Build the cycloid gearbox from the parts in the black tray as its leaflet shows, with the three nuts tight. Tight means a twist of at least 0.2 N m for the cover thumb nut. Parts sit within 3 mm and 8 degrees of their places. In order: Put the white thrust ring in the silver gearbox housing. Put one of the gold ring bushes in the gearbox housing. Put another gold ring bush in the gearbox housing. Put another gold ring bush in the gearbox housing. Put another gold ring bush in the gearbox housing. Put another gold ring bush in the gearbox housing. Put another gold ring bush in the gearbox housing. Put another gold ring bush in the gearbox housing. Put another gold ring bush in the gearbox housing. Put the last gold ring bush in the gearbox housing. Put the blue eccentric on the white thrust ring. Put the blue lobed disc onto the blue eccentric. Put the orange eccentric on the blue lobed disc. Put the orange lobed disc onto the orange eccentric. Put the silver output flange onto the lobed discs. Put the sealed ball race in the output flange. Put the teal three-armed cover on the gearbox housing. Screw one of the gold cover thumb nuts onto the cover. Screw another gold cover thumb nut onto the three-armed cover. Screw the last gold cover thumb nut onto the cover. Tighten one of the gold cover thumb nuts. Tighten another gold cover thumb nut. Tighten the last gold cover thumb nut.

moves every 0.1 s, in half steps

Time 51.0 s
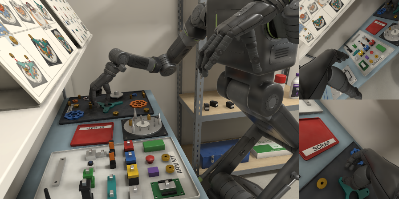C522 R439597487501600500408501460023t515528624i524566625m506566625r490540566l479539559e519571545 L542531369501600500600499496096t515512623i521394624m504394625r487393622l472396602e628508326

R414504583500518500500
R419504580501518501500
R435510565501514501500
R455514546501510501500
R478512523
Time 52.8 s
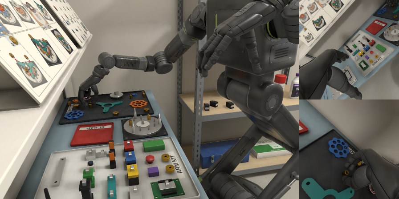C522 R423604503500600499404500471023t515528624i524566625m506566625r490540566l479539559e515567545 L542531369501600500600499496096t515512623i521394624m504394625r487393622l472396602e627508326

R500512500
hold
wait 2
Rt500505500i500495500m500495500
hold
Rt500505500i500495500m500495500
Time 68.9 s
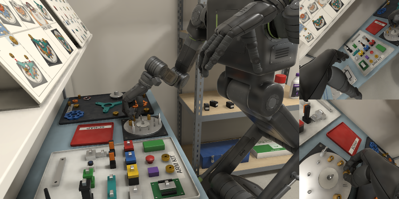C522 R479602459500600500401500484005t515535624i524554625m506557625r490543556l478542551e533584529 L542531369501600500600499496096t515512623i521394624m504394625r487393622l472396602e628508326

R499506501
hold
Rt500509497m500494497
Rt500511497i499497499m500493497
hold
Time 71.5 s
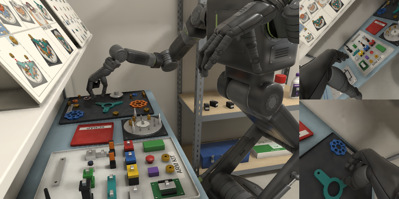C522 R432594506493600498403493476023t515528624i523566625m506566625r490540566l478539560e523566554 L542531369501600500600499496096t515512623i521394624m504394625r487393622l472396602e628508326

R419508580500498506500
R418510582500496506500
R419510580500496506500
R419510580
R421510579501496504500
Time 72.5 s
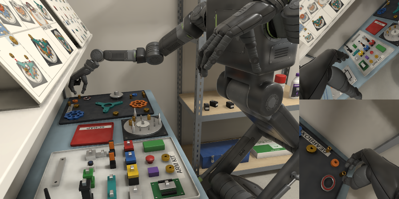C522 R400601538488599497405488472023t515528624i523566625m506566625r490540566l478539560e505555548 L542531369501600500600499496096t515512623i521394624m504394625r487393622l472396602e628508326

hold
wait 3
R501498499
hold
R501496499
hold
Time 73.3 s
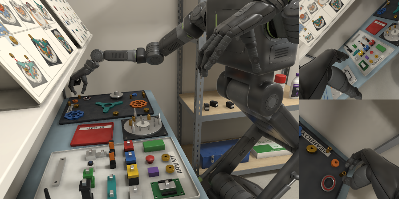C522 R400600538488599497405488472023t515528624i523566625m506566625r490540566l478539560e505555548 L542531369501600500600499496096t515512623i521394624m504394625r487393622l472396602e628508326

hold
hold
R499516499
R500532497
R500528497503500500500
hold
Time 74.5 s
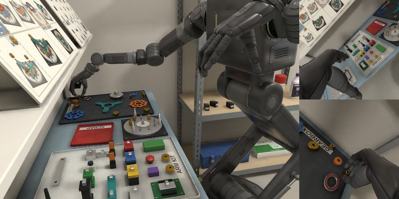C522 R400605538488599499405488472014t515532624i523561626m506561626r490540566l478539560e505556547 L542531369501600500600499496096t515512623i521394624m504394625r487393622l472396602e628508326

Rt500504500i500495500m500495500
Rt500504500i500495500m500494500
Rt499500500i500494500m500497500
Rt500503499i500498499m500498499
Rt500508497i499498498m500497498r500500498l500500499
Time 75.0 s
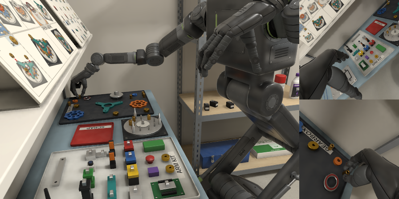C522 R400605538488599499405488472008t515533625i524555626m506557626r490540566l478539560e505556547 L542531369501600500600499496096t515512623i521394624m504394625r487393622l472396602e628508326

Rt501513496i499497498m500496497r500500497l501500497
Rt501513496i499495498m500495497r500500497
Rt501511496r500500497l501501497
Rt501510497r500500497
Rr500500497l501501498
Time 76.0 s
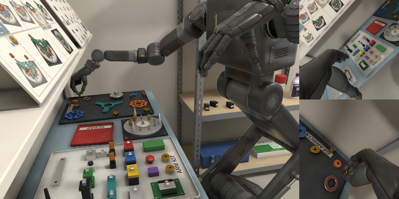C522 R402599535488599498406488469006t516536624i524556625m506557626r491541557l479540552e508556550 L542531369501600500600499496096t515512623i521394624m504394625r487393622l472396602e628508326

R579480421500474497500m500496498r499501499l500501499
R582482415501474499500t500509497i499496498l500501499
R584484414501474499500t500510497i499495498m500495497r499501499
R584484414500474497500r500502499
R582484415500474497500
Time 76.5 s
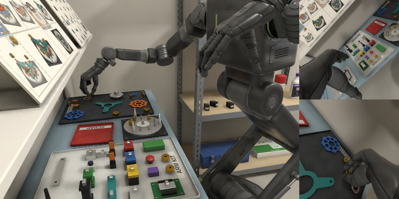C522 R423595514489599497415489448005t516536624i524556625m506557625r490542556l478542551e519560558 L542531369501600500600499496096t515512623i521394624m504394625r487393622l472396602e628508326

R582486415500472497500t500510497m500495498
R584486414500472497500
R584486414500472497500
R584484411500472497500
R582486412500474497500
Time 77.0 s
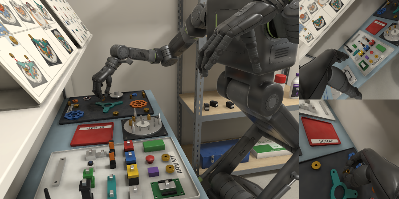C522 R442592494491600496428491431005t516536624i524556625m506557625r490543556l478542551e523561559 L542531369501600500600499496096t515512623i521394624m504394625r487393622l472396602e628508326

R581484414500474497500
R582484415500474497500
R582484415500472497500
R582486415500472497500t499506498i499497499m500496499
R581488414500472497500t499508498i499496499
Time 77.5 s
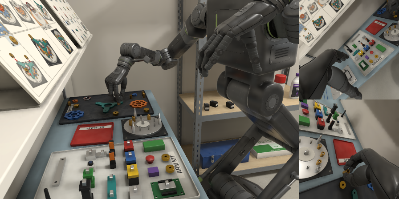C522 R465588470494600495448492415005t516536624i524556625m506557625r490543556l478542551e522565555 L542531369501600500600499496096t515512623i521394624m504394625r487393622l472396602e628508326

R581494414499474499500t499506498m500496498
R581506417499476499500
R579518418500474500500t500507498i499497499e501538445
R579524418499474499500
R575528422499476499500
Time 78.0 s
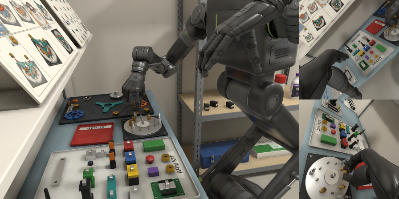C522 R486590449496600493468493406006t515535624i524556625m506557625r490543556l478542551e520573542 L542531369501600500600499496096t515512623i521394624m504394625r487393622l472396602e627508326

R556534443499482499500
R535536464500488500500
R515524484
hold
hold
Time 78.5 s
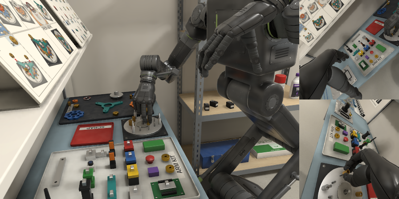C522 R494597440497600493477493403006t515536624i524556625m506557625r490543556l478542551e522577536 L542531369501600500600499496096t515512623i521394624m504394625r487393622l472396602e627508326

R500500503499500499500
hold
hold
hold
R497500503
R496502504
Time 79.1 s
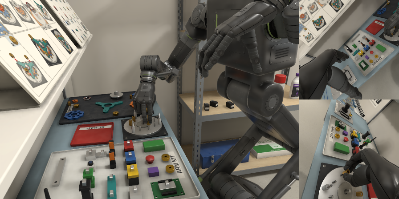C522 R495597440497600493477492403006t515536624i524556625m506557625r490543556l478542551e523577536 L542531369501600500600499496096t515512623i521394624m504394625r487393622l472396602e627508326

R497506503
R499510501
R499512501
R499510501
R499510501
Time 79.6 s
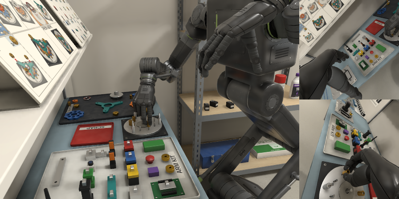C522 R494599440497600493477492403006t515536624i524556625m506557625r490543556l478542551e524577537 L542531369501600500600499496096t515512623i521394624m504394625r487393622l472396602e627508326

R499510501
R499510501
R499510501
R499510501
R499510501
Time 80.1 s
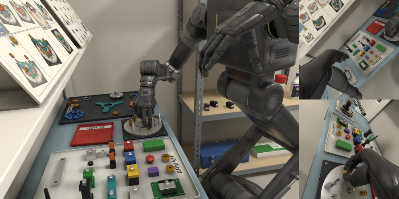C522 R494602440497600493477492403006t516536624i524556625m506557625r490543556l478542551e525578537 L542531369501600500600499496096t515512623i521394624m504394625r487393622l472396602e627508326

R499510501
R499508501
hold
R499500501t501509497i499496498
Rt501510497
hold
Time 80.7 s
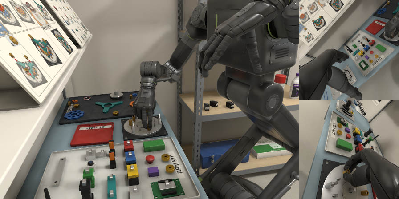C522 R494603440497600493477492403005t516536624i524556625m506557625r490543556l478542551e525578538 L542531369501600500600499496096t515512623i521394624m504394625r487393622l472396602e627508326

hold
Ri499495499
hold
Rt500508498i499496499
Rt500503499i499499499m500498499
R499498501t500499500i500501500m500501500
R499496501i500501500
R497492500t500499500i500502500m500502500
R497480500t500498500i500503500m500502500
R499466501t500496500i500505500m500505500
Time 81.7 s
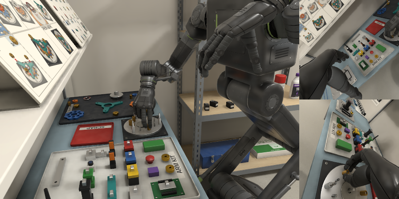C522 R494601440497600493477492403011t516533624i524559625m506559625r490543556l478542551e524578537 L542531369501600500600499496096t515512623i521394624m504394625r487393622l472396602e627508326

R495458523500492500500t500494500i500507500m500506500r500499502l500499501
R487456551501482501500m500505500r500498506l501498505
R477460581504472501500r500499504l500499504
R472466601503466500500r500499506l500499503
R469474609503464500500t499500500r500499505l500500502e494428586
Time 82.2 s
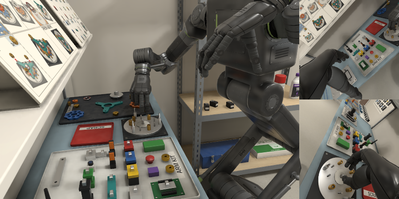C522 R491591454497600494494494400023t516528624i524566625m506566625r490541561l478540555e519567550 L542531369501600500600499496096t515512623i521394624m504394625r487393622l472396602e627508326

R469482612503464500500r500498503
R469494609504464499500r500500502l501500502
R468504611504464499500r500500501
R468512611503464500500l500500502
R469516612503462500500
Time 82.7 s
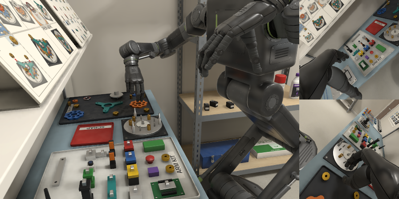C522 R483590483498600496525496403023t515528624i524566625m506566625r490540566l479540558e521550567 L542531369501600500600499496096t515512623i521394624m504394625r487393622l472396602e628508326

R471518611504462499500
R469518612504460499500
R468518611503462500500l501499501
R468518611504462501500
R469520612506462500500
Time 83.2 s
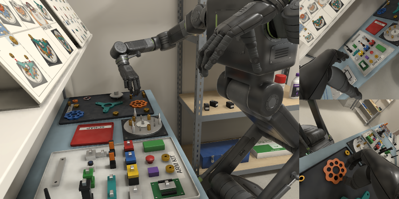C522 R476595511499600497555498417023t515528624i524566625m506566625r490540566l479539560e522542572 L542531369501600500600499496096t515512623i521394624m504394625r487393622l472396602e627508326

R471520608506462500500
R476522585506470500500
R484522557504478499500
R493516527503488500500
R497508511
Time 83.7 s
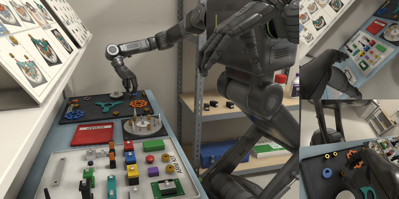C522 R471599530500600499573499432023t515528624i524566625m506566625r490540566l479539560e520542571 L542531369501600500600499496096t515512623i521394624m504394625r487393622l472396602e627508326

R499502501
hold
hold
hold
R500510497
R501520496501502499500
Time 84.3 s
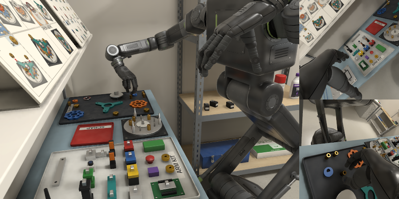C522 R471600530500600500573500432023t515528624i524566625m506566625r490540566l479539560e520542571 L542531369501600500600499496096t515512623i521394624m504394625r487393622l472396602e627508326

R500524497
R499518499
R499510499
hold
hold
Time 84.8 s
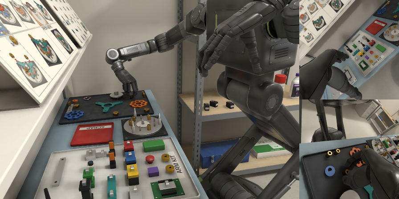C522 R471605530501600500573500431023t515528624i524566625m506566625r490540566l479539560e519545570 L542531369501600500600499496096t515512623i521394624m504394625r487393622l472396602e627508326

hold
Rt500505500i500495500m500495500
hold
Rt500505500i500495500m500495500
Rt500505500i500495500m500495500
Rt500504500i500495500m500495500
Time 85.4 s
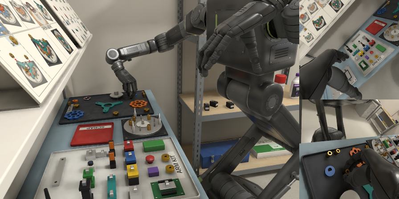C522 R471605530500600500573500431009t515534625i524559626m506559625r490540566l479539560e519544570 L542531369501600500600499496096t515512623i521394624m504394625r487393622l472396602e627508326

Rt500505500i500494500m500495500
Rt500501500i499499500m500499500
Rt501506498i499498499m500498499l500500499
R500500500t501511496i499496498m499496497r500500497l500500498
Rt501513496i499494498m499495497l501500497
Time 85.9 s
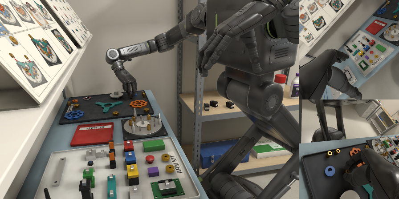C522 R471605530500600501573500431006t515536624i524557626m506557625r490540564l479539558e519544570 L542531369501600500600499496096t515512623i521394624m504394625r487393622l472396602e627508326

Rt501511496r500500497
Rm500495498r500500497l501501497
Ri498494498r500500497
Rr500500497l500500498
R500488497t500509497r500500497l500500498
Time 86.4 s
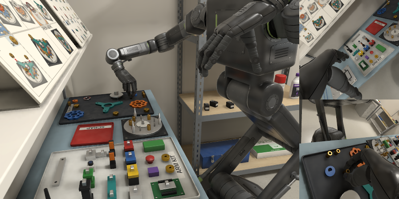C522 R471605530500600500573500431005t515537624i524557626m506557625r490540560l479540555e520544570 L542531369501600500600499496096t515512623i521394624m504394625r487393622l472396602e627508326

R500472497
R504460479500506500500r500501498l500501498
R512462445500514500500
R519466418500524500500
R523472402500528500500r499501499l500501499
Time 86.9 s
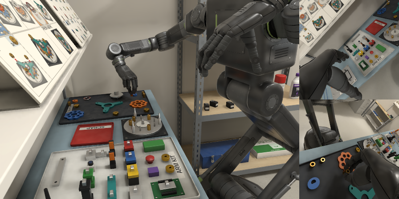C522 R473596518500600501564501423005t515537624i523557626m506557625r491541557l479540552e520543571 L542531369501600500600499496096t515512623i521394624m504394625r487393622l472396602e627508326

R522474396500530500500
R524474395499528501500
R522476396497528500500r500501499l500501499
R522476396497530500500
R524476395499530499500
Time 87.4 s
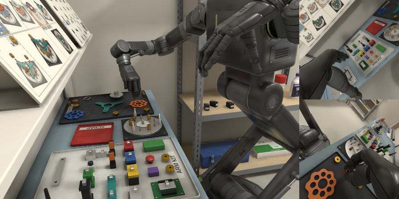C522 R479590492500600501543501410005t515537624i523557626m506557625r490542556l478542551e519548567 L542531369501600500600499496096t515512623i521394624m504394625r487393622l472396602e627508326

R522476396500530500500
R522478396500530500500
R522482396499530501500
R523500408499526501500
R516524429497520500500
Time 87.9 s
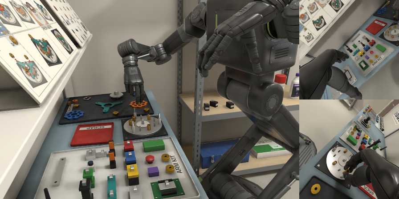C522 R485588467500600501520501402005t515537624i523557626m506557625r490542556l478542551e514558555 L542531369501600500600499496096t515512623i521394624m504394625r487393622l472396602e627508326

R509542456499514499500
R504550482
R501540496
hold
R499504501
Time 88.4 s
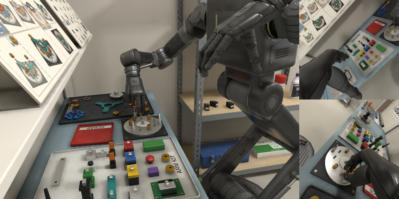C522 R486596463501600500516500401005t515537624i523557626m506557625r490542556l478542551e516563552 L542531369501600500600499496096t515512623i521394624m504394625r487393622l472396602e627508326

hold
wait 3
Rt499509497r500501500
R499500501
hold
hold
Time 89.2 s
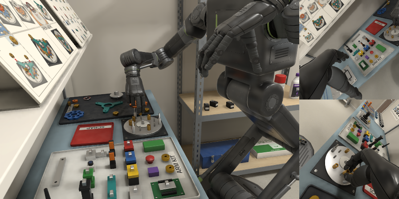C522 R486597463500600500516500401005t514537624i523557626m506557625r490543556l478542551e516563552 L542531369501600500600499496096t515512623i521394624m504394625r487393622l472396602e627508326

R499498501
hold
R500498503
R503500503
R503504503
R501508501
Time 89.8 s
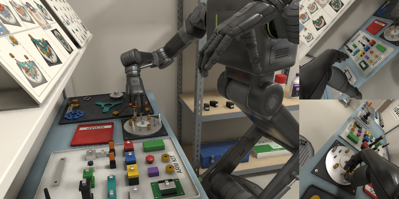C522 R486597463500600500516500401005t514537624i523557626m506557625r490543556l478542551e516563552 L542531369501600500600499496096t515512623i521394624m504394625r487393622l472396602e627508326

R499510501
R499510501
R500510500
R500508500
R500508500
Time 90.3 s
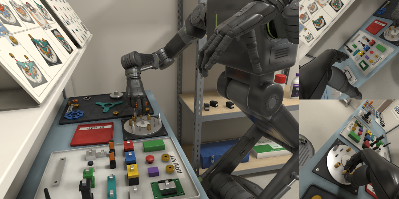C522 R486599463500600500516500401005t514537624i523556626m506557625r490543556l478542551e517563552 L542531369501600500600499496096t515512623i521394624m504394625r487393622l472396602e627508326

R499510501
R500510500
R500510500
R500510500t501509497m500494497
R499512501
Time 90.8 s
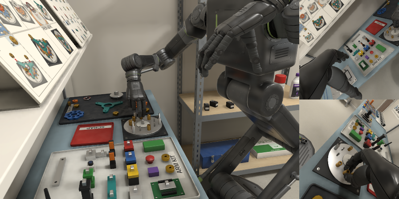C522 R486602464500600500516500401005t514536624i523556625m506557625r490543556l478542551e518564552 L542531369501600500600499496096t515512623i521394624m504394625r487393622l472396602e627508326

hold
R500504500
R500498500
hold
R499500501
